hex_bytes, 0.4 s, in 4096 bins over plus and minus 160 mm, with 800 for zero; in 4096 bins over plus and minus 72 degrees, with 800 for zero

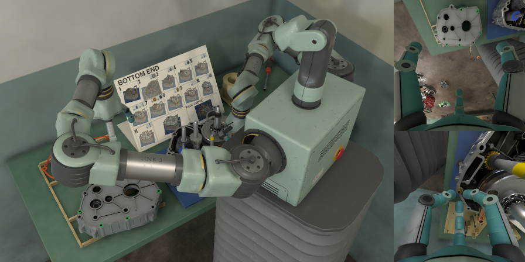R 147 1134 1081, 0 100 0, -27 0 96, 17, tips 0 -17 147, 14 8 147, -14 8 146. L -242 893 891, 0 100 0, 65 0 76, 142, tips 0 82 147, 71 -41 147, -71 -41 147. Base. Camera 1295, 0 70 71, 100 0 0

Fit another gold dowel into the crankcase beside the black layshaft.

61EA927C28017FD908E198008008008008008008008008008027F8803800800800000800800800800800800800800800800800800
